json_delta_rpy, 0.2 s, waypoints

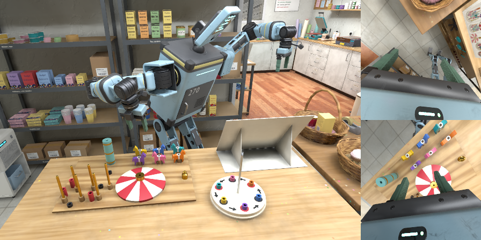R 181 -519 249, -11 24 -96, 92 39 0, 66. L 422 418 381, 0 0 -100, 0 -100 0, 110. Base. Camera 966 -1044 727, -63 64 -44, 72 69 -2

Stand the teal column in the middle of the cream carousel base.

{"right": {"position": {"x": -43.8, "y": -24.3, "z": -17.1}, "rotation": {"roll": 0.9, "pitch": 0.7, "yaw": -5.5}}, "left": {"position": {"x": 0.1, "y": 0.0, "z": -1.3}, "rotation": {"roll": 0.1, "pitch": 0.1, "yaw": 0.0}}, "base": {"forward": -0.2, "left": 0.0, "turn_left": 0.0}}
